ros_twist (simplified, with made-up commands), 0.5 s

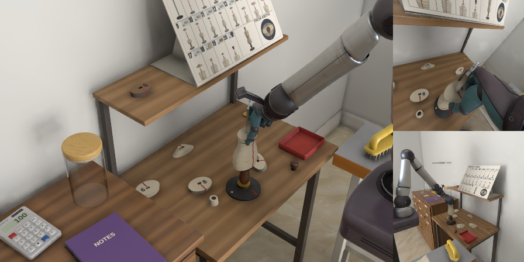R 502 39 220, 25 18 -95, 60 -80 0, 38, tips 15 10 124, 15 82 125, 6 45 63, -10 42 56, -22 41 51. Base. Camera -146 976 1070, 54 -59 -60, -74 -67 0

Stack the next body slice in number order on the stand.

twist: {linear: {x: -0.004, y: -0.003, z: -0.002}, angular: {x: 0.00, y: 0.00, z: 0.00}}
gripper: {position: 0.039}
thumb: {thumb_x: -0.002, thumb_y: -0.027, thumb_z: 0.002}
index: {index_x: -0.001, index_y: 0.028, index_z: 0.002}
middle: {middle_x: 0.000, middle_y: 0.000, middle_z: 0.000}
ring: {ring_x: 0.000, ring_y: 0.000, ring_z: 0.000}
little: {little_x: 0.000, little_y: 0.000, little_z: 0.000}
cmd_vel: {linear: {x: 0.000, y: 0.000}, angular: {z: 0.000}}
